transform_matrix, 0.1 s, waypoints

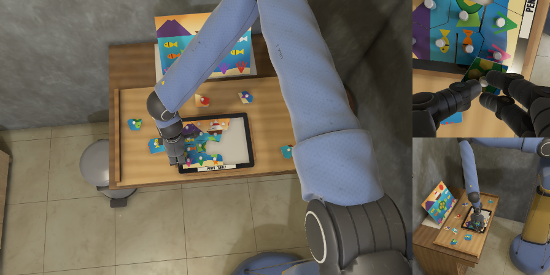R 373 -638 77, 0 0 -100, -2 100 0, 0, tips 0 -11 177, 15 15 178, -15 8 176. Base. Camera 322 -210 1348, -5 -35 -94, -99 14 0
matrix: -1.000 -0.019 0.004 0.373 -0.019 1.000 -0.003 -0.638 -0.004 -0.003 -1.000 0.077; gripper: 0.000; thumb: 0.000 -0.011 0.177; index: 0.015 0.015 0.178; middle: -0.015 0.008 0.176
base: 0.000 0.000 0.000

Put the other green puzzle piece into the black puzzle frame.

matrix: -0.999 -0.045 0.004 0.316 -0.045 0.999 0.007 -0.648 -0.005 0.007 -1.000 0.078; thumb: 0.000 -0.007 0.174; index: 0.015 0.010 0.177; middle: -0.015 0.009 0.176
